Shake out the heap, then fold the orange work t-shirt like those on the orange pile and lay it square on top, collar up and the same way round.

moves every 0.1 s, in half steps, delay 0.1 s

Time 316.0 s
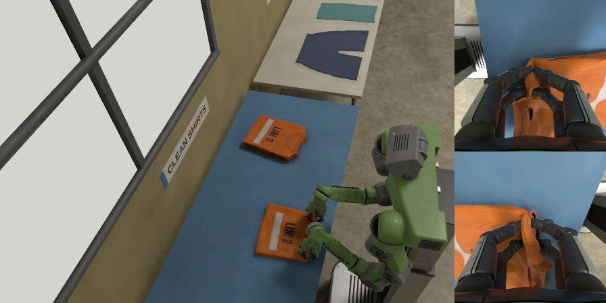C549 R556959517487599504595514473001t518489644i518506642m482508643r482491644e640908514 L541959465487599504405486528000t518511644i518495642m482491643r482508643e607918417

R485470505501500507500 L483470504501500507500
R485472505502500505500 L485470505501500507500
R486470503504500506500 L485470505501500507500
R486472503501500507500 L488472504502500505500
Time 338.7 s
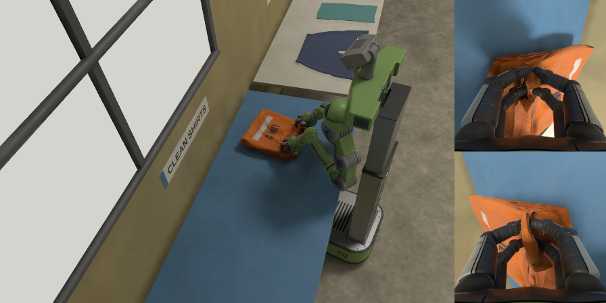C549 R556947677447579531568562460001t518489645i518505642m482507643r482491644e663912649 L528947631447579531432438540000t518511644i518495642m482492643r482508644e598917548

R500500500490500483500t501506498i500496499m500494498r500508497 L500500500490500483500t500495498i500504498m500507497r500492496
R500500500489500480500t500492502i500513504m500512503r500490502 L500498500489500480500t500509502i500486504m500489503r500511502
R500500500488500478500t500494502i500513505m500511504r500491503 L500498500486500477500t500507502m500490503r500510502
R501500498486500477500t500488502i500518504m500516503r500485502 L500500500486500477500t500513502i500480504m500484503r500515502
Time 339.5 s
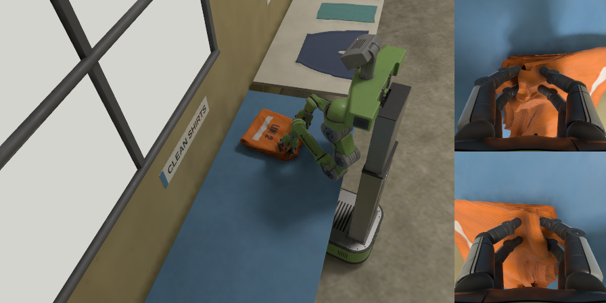C549 R556947677475596515583529452028t518478647i518522647m482522647r482478647e642910651 L529947630475596514417471548028t518522647i518478647m482478647r482522647e587917566

R503500499488502478500i500502500r500498500 L501498498488500478500
R503498499491502485500t500499500i500501500m500501500 L503498499491500485500
hold
hold
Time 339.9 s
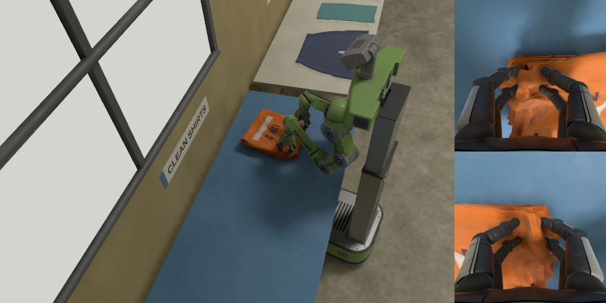C549 R557948677488599507585514450032t518476647i518524647m482524646r482476647e635908653 L529948630488599507415486550032t518524647i518476646m482477647r482524647e583914571

hold
hold
hold
hold
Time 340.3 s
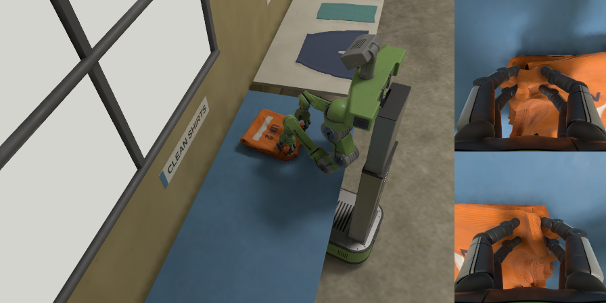C549 R557948677488599507585514450032t518476647i518524647m482524647r482476647e635908653 L530947630488599507415486550032t518524647i518476646m482477647r482524647e583914571

R509502495498500495500 L509502493498500495500
R520504489495500491500 L520504489495500491500
R523502486496500494500 L523504486496500494500
R523500486 L524502484
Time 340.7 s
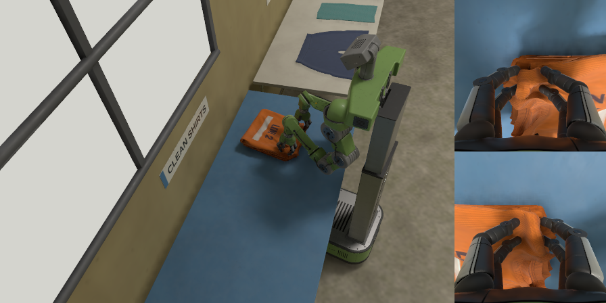C549 R559948675492600505586509449032t518476647i518524647m482524647r482476647e636907653 L532948629492600505414491550032t518524647i518476646m482476647r482524647e584914571

R525502487 L525500487
R525502487 L525500487
R523502486 L523500486
R523502486t500501499r500501500 L523500486
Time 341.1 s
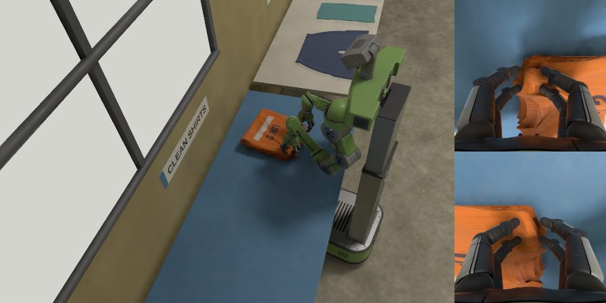C549 R564948673492600505586509449032t518475647i518524647m482524647r482475647e641907651 L537948626492600505414491550032t518524647i518476646m482477647r482525647e587914567

R523500486 L522500488
R523500486 L522502488
R522500488r500502499 L523502486
R522498488t500498500i500502500m500502500r500499499 L523500486t500502500i500498500m500497500r500501499
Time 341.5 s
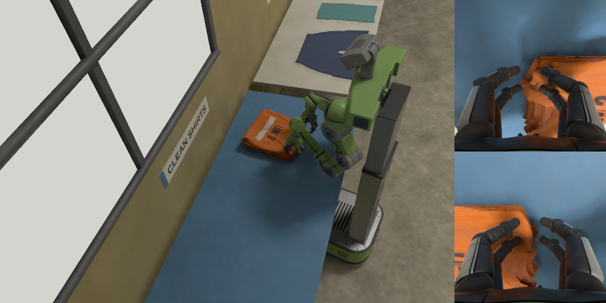C549 R569949670492600505586509449032t518476646i518524647m482524647r482476647e646907650 L541949623492600505414491550032t518524647i518476646m482477647r482525647e590914562

R520488489503500503500 L520486489503500503500
R515476489505500509500t500497500i500503500m500503500r500497500 L515476491505500509500t500503500i500497500r500502499
R515470491506500511500t500497500i500503500m500503500r500497500 L514470493504500510500t500503500i500497500m500497500r500503500
R514470493505500509500i500503500m500503500r500496501 L512470492505500509500i500497500
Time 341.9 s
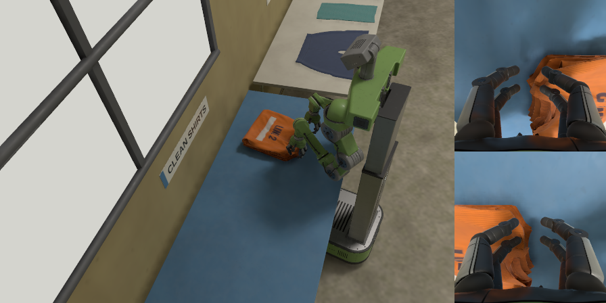C549 R572945668488599507585514450036t518473646i518526647m482526647r482474646e653906649 L545945621488599507415486550036t518526647i518474647m482474647r482526646e593913558

R509470504507500509500t500496501i500505500m500505500r500495501 L504468491507500509500t500504500i500496500m500495500r500504501
R504468512508500512500t500497500i500503500m500503500 L491468490508500512500m500497500
R500466515508500512500t500494500i500506500m500506500r500494500 L487468490507500514500t500506500i500494500m500494500r500506500
R500466515506500511500t500498500i500502500m500502500r500498500 L486468492505500513500t500502500i500498500m500498500r500502500
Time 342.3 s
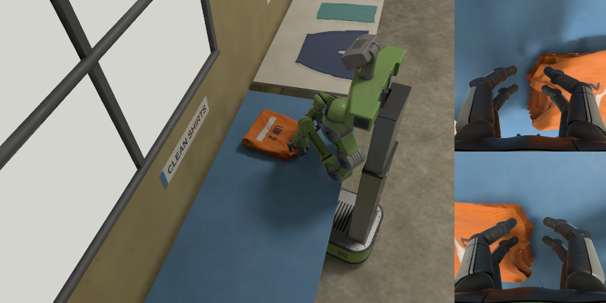C549 R574939669480597512584523451045t518469647i518530647m482530647r482470647e657905649 L545938619480597512416477549045t518531647i518470647m482470647r482530647e595912554

R501466518505500513500t500494500i500507500m500506500r500494500 L486466492506500511500t500506500i500493500m500494500r500507500
R501468518507500514500t500498500i500503500m500503500r500498500 L485466489508500512500t500502500i500497500m500497500r500503500
R502468516508500512500t500493500i500507500m500508500r500493500e510504496 L487468490507500514500t500507500i500492500m500492500r500507500
R502468516508500512500t500498500i500502500m500502500r500498500 L487468490507500514500t500502500i500498500m500497500r500502500
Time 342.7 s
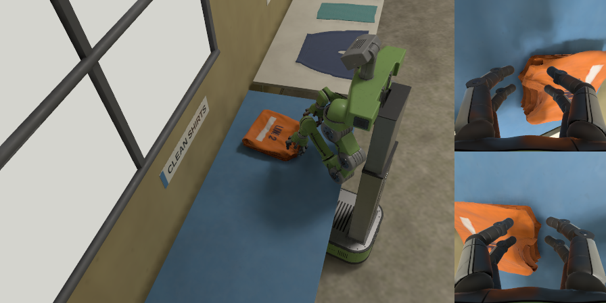C549 R573931673471594517581534452055t518465647i518535647m482535647r482465647e660905647 L541931618471594517419466548055t518535647i518465647m482465647r482535647e597912552

R501468518508500512500t500493500i500507500m500507500r500493500 L487466490508500512500t500507500i500493500m500493500r500507500
R499466517508500512500t500498500i500503500m500502500r500497500 L485466489506500511500t500502500i500498500m500498500r500503500
R500468515508500512500t500493500i500508500m500507500r500492500 L484468491505500513500t500507500i500493500m500493500r500508500
R502468516508500512500t500498500i500502500m500502500r500497500 L486468492507500514500t500502500i500498500m500498500r500502500
